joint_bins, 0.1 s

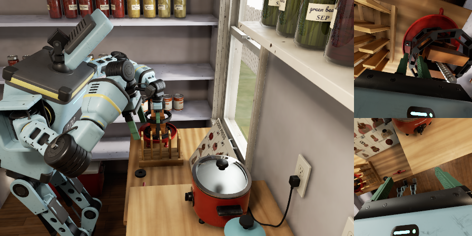R joints 115 47 -57 115 -86 115 -113, 443 -234 490, 26 0 -97, 0 -100 0, 110. L joints 107 75 -104 111 -97 74 -134, 415 412 182, 0 0 -100, -16 99 0, 24. Torso joints 455. Base. Camera 638 -1146 1004, -6 89 -46, 100 8 1

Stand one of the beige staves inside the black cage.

128 128 128 128 128 128 128 255 131 130 132 132 130 134 137 57 128 128 128 128
